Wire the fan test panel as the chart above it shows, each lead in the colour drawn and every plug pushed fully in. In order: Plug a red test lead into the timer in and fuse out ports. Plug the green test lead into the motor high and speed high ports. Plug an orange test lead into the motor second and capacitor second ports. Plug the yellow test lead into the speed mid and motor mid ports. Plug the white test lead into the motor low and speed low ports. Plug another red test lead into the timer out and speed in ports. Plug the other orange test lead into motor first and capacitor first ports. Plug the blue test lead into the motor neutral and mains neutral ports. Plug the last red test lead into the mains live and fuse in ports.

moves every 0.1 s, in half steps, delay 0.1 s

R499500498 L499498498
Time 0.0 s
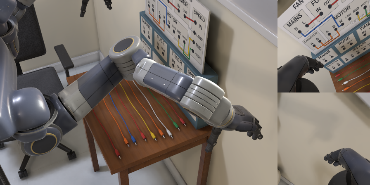C543 R552675392500600500588500547096t515488623i521606624m504606625r487607622l472604602e492645437 L455683565500600500411500453096t515512623i521394624m504394625r487393622l472396602e370679562

B500504499
B499513498
B499525495
R492494506 L492502506 B498536493
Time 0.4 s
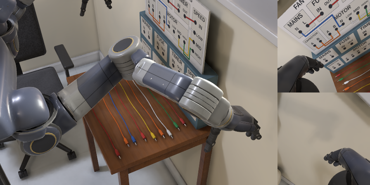C543 R550676394499600500589500546096t515488623i521606624m504606625r487607622l472604602e489646441 L454682567500600501411500454096t515512623i521394624m504394625r487393622l472396602e368679567

B498546492
B498553491
B498557489
B497557489
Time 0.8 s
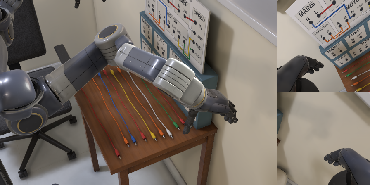C543 R536675411500600500590500543096t515488623i521606624m504606625r487607622l472604602e478645458 L446683587500600500410500457096t515512623i521394624m504394625r487393622l472396602e361679587

B497555489
B498550490
B498543492
B499534494
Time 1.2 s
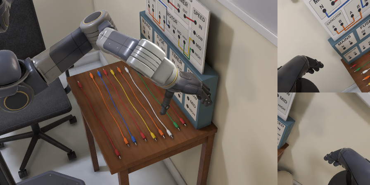C543 R524675426500600500591500541096t515488623i521606624m504606625r487607622l472604602e467645474 L439683605500600500409500459096t515512623i521394624m504394625r487393622l472396602e354679607

B499523496
B499510498
hold
hold
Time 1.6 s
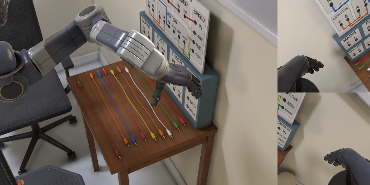C543 R521675430500600500592500540096t515488623i521606624m504606625r487607622l472604602e465646479 L437683609500600500408500460096t515512623i521394624m504394625r487393622l472396602e353678613

hold
hold
hold
hold
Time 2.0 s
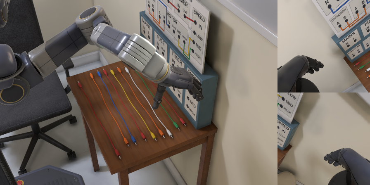C543 R521675430500600500592500540096t515488623i521606624m504606625r487607622l472604602e464645479 L437683609500600500408500460096t515512623i521394624m504394625r487393622l472396602e353679613

hold
hold
hold
R499506499e500508500 L499506499e503506500
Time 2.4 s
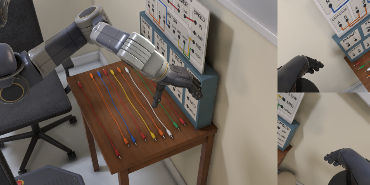C543 R521675430500600500592500540096t515488623i521606624m504606625r487607622l472604602e464645479 L437683609500600500408500460096t515512623i521394624m504394625r487393622l472396602e352679613

R497520500e500522500 L497520500e503520500
R497534500e500536500 L497534500e503536500
R499546499e501546501 L499544499e503546500
R500552497e501548501 L500550497e501548499
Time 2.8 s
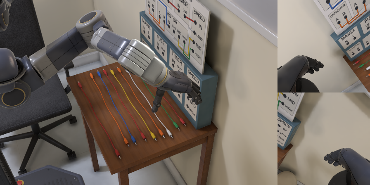C543 R521683430500600500592500540096t515488623i521606624m504606625r487607622l472604602e464653479 L437690609500600500408500460096t515512623i521394624m504394625r487393622l472396602e352686613

R499548499e501546501 L499546496e500544500
R497540497e500544500 L497540497e500542500
R497538497e500542500 L497538497e503542500
R499538499e500542500 L499538499e503542500
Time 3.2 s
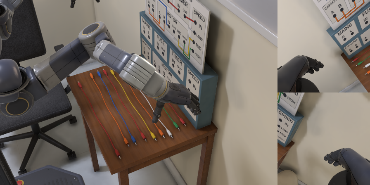C543 R521693430500600500592500540096t515488623i521606624m504606625r487607622l472604602e465662479 L437700609500600500408500460096t515512623i521394624m504394625r487393622l472396602e352696613

R499536499e500540500 L499536499e503538500
R499526499e499532499 L499524499e504528502
Re499516499 L499508499
hold
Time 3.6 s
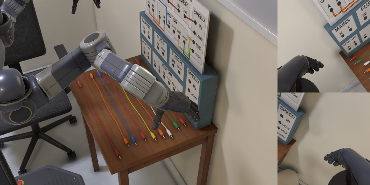C543 R521699430500600500592500540096t515488623i521606624m504606625r487607622l472604602e464669479 L437706609500600500408500460096t515512623i521394624m504394625r487393622l472396602e353702613

L497498497
hold
hold
E497499
E479495
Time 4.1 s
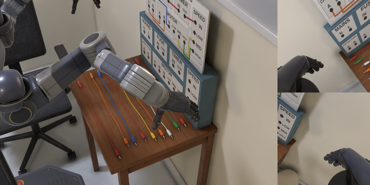C543 R521698430500600500592500540096t515488623i521606624m504606625r487607622l472604602e464668479 L437706609500600500408500460096t515512623i521394624m504394625r487393622l472396602e353702613

E450487
E424481
E416478
E432482
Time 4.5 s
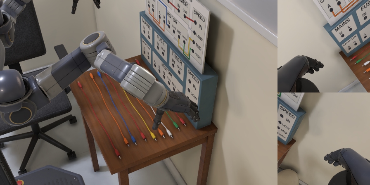C543 R521698430500600500592500540096t515488623i521606624m504606625r487607622l472604602e464668479 L437706609500600500408500460096t515512623i521394624m504394625r487393622l472396602e353702613

hold
hold
hold
hold
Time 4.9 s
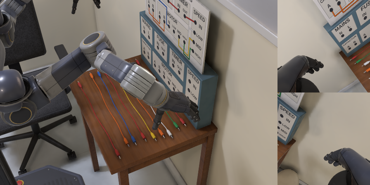C543 R521698430500600500592500540096t515488623i521606624m504606625r487607622l472604602e464668479 L437706609500600500408500460096t515512623i521394624m504394625r487393622l472396602e353702613

hold
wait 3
Li498500500m500512501r500507501l500501500
Li496500500m500543488r500533498l502518507
Li495500500m501558464r501561474l505549500
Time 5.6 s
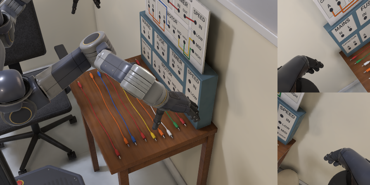C543 R521698430500600500592500540096t515488623i521606624m504606625r487607622l472604602e464668479 L437706609500600500408500460096t515512623i521394624m504396626r488395622l472396602e353702613

Lm502543455r502554453l507562474
Li498500500m502519466r499529452l504542454
Lm501504486r500507473l502515462
Lm500502493r501501489
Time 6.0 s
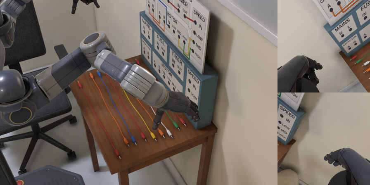C543 R521698430500600500592500540096t515488623i521606624m504606625r487607622l472604602e464668479 L437706609500600500408500460072t515512623i516396624m506455582r489459578l478461580e353702613

Lm500500495r501500495l501500497
Rm500499500 Lr501500498l501500498
Ri498500500m500488501r500494501l500499500 Lm500500499r501500498
Ri496500500m500457488r500467498l502482507 Lr500500499l500500498
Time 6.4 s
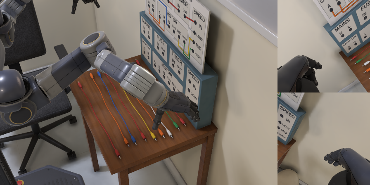C543 R521698430500600500592500540096t515488623i521606624m504605625r487607622l472604602e464668479 L437706609500600500408500460072t515512623i515394624m506456574r490460567l479461562e353702613

Ri495500500m502442464r502439474l505451500 Ll500500498
Rm502457455r502446453l507438474
Ri498500500m502481466r504471452l505457454
Rr502493474l503486462
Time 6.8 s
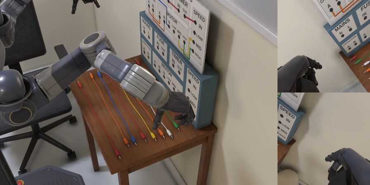C543 R521698430500600500592500540073t515488623i516605624m505548592r489546596l475553601e464668479 L437706609500600500408500460072t515512623i515394624m506456574r490460566l479461561e353702613

Rm500498493r500499492l501500481
Rm500500496r500500495l501501493
R498500499m500500497
R501508507r500500498
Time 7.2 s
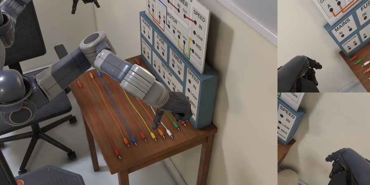C543 R521698430500600500592500540072t515488623i515605624m506543575r490540568l479539560e464669479 L437706609500600500408500460072t515512623i515394624m506456574r490460566l479461560e353702613

R505520519496498500500r500500499
R509534534493496501500r500500499
R512548549491494500500
R512562564487492499500
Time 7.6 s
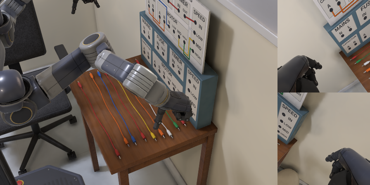C543 R523704435499600496591502542072t515488623i515606624m506543574r490540567l479539560e462675486 L437706609500600500408500460072t515512623i515394624m506456574r490460566l479461560e353702613

R508570573484490497500e464574563
R502576581480488496500e452588566
R496580585479488493500e437590564
R489578587478486490500e424592561
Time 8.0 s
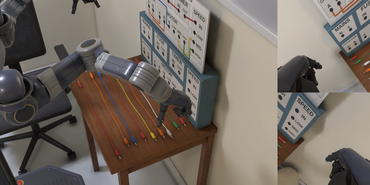C543 R525718450502599485588506547072t515488623i515606624m506543574r490540567l479539560e455687496 L437706609500600500408500460072t515512623i515394624m506456574r490460566l479461560e353702613

R483572584475484487500e412596551
R476564581474482484500e405598539
R472554575476482481500e400596524
R471544568476480479500e400592509
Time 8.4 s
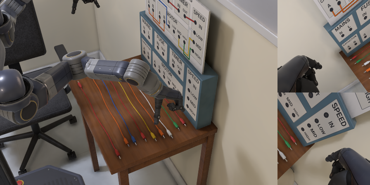C543 R521735470516592465581508558072t515488623i515606624m506543574r490540567l479539560e430713509 L437706609500600500408500460072t515512623i515394624m506456574r490460566l479461560e353702613

R469532561477478477500e406582496
R470522555482480477500e414574487
R472514549485480478500
R475506542487482479500
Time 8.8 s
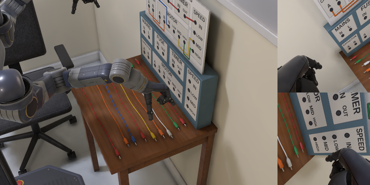C543 R515741484538581455573504569072t515488623i515606624m506543574r490540567l479539560e411730506 L437706609500600500408500460072t515512623i515394624m506456574r490460566l479461560e353702613

R479502532490486483500
R483500523493488486500
R490500513497492492500
R494498504500496496500
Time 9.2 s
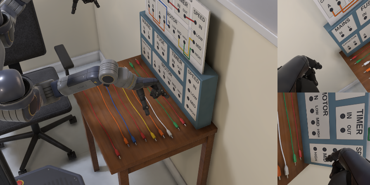C543 R512742490551573455566501575072t515488623i515606624m506543574r490540567l479539560e403736502 L437706609500600500408500460072t515512623i515394624m506456574r490460566l479461560e353702613

R498498499
hold
R499500497
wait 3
R498500495
hold
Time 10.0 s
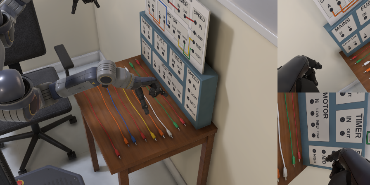C543 R511741491553572455564500576072t515488623i515606624m506543574r490540567l479539560e402738501 L437706609500600500408500460072t515512623i515394624m506456574r490460566l479461560e353702613

hold
hold
R499498497e507514488
Re521536468
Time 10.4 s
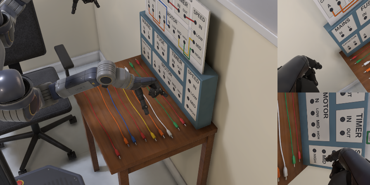C543 R511742491553572455564500576072t515488623i515606624m506543574r490540567l479539560e402738501 L437706609500600500408500460072t515512623i515394624m506456574r490460566l479461560e353702613

Re529548454
Re530546450
Re530540450
Re532534451
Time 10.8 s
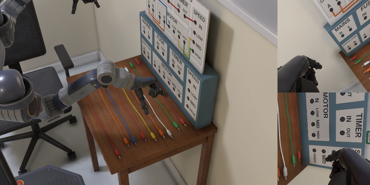C543 R511741491553572455565500576072t515488623i515606624m506543574r490540567l479539560e407747492 L437706609500600500408500460072t515512623i515394624m506456574r490460566l479461560e353702613

Re531530453
Re531526454
Re530522456
Re529518458
